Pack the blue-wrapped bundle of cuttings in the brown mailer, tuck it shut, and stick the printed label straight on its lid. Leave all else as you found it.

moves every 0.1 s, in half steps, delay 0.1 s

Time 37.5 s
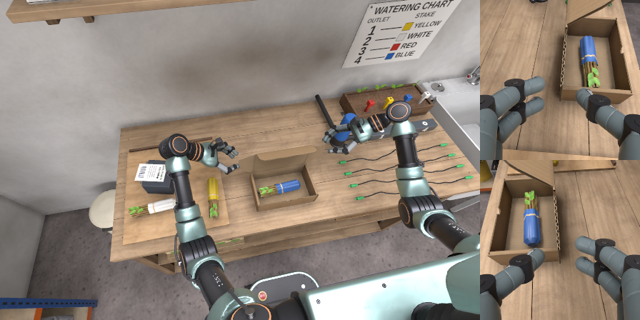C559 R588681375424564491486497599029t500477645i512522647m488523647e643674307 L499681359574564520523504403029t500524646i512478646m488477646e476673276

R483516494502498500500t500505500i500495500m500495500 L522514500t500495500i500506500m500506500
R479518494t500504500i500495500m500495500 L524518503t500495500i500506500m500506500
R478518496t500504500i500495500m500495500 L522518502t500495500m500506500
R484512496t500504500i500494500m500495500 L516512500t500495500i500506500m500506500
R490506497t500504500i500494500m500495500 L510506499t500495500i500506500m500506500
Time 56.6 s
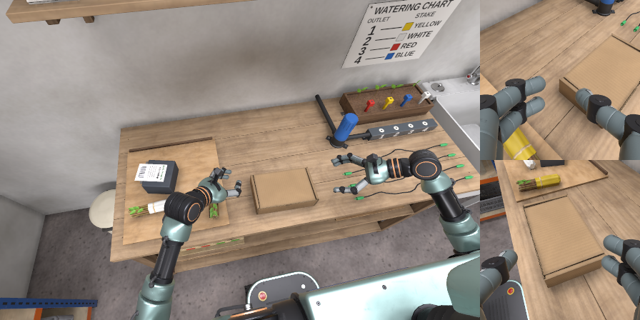C559 R586676341419556514516499599086t500448645i512551646m488551647e674677272 L498676338550559564578502437030t500524645i512478647m488477647e452669227

hold
B500503500
B500509500
B500518499
B500527499
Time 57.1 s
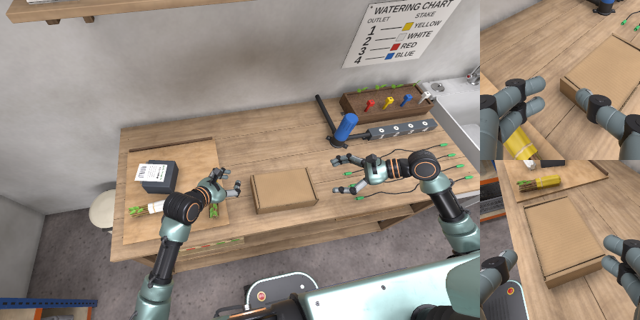C559 R585676340418556514516499599086t500448645i512551646m488551647e672677272 L496676337550559564578502437030t500524645i512478647m488477647e450669227

B499536499
B499544499
B499549499
B500555499
L500498498 B500561499
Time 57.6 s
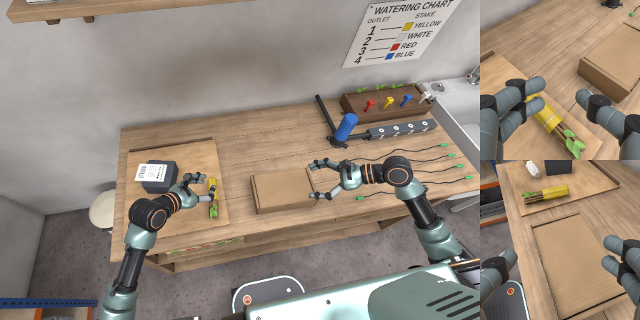C559 R563676335418556515517499599086t500448645i512551646m488551647e653677267 L474676333550559563577502437030t500524645i512478647m488477647e430669223

B499564498
B499568498
B499569498
B499571499
B499571499
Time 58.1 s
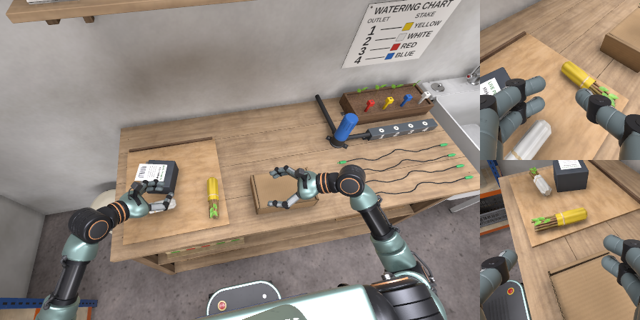C559 R528676328419556515518499598086t500448645i512551646m488551647e619677260 L439676326551559563577502436030t500524645i512478647m488477647e396669217

B500569498
B500566498
B500562499
B499559499
B499553498
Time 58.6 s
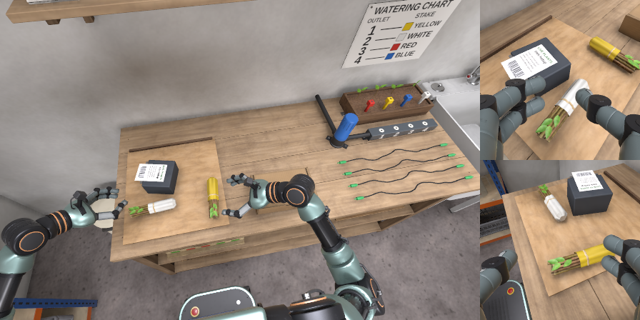C559 R493676321419556516518499598086t500448645i512551646m488551647e583677252 L404676320551559563577502436030t500524645i512478647m488477647e360669211

B499546499
B500539499
B500530499
B500522499
B500514500
